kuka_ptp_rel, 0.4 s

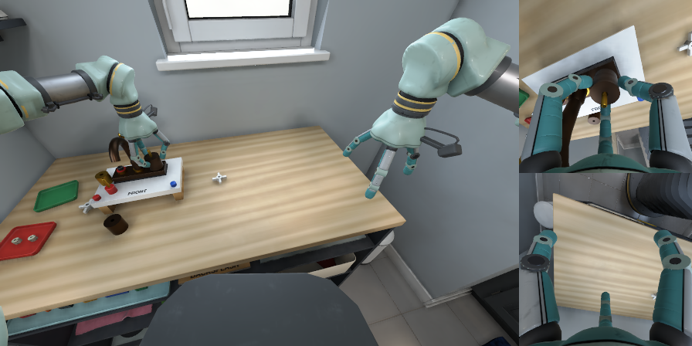R joints 105 54 -83 110 -123 133 100, 439 -282 202, 0 0 -100, 0 100 0, 142, tips 0 -82 147, 71 41 147, -71 41 147. L joints 110 40 -116 70 -104 102 -75, 590 341 127, -1 2 -100, 36 -93 -2, 44, tips 0 29 146, 26 -15 146, -26 -15 146. Torso joints 310. Base. Camera 109 -1 510, 72 -1 -69, -1 -100 0

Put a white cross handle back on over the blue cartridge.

R: PTP_REL {A1 -0.02, A2 -0.02, A3 -0.03, A4 -0.08, A5 -0.01, A6 -0.02, A7 -0.06}
L: PTP_REL {A1 -0.03, A2 -5.11, A3 1.43, A4 0.58, A5 0.39, A6 0.70, A7 3.32}
L: GRIP(54.7)
L: SET_thumb({thumb_x 0.0, thumb_y 5.7, thumb_z 0.1})
L: SET_index({index_x 2.3, index_y -1.7, index_z 0.0})
L: SET_middle({middle_x -3.0, middle_y -2.8, middle_z 0.6})
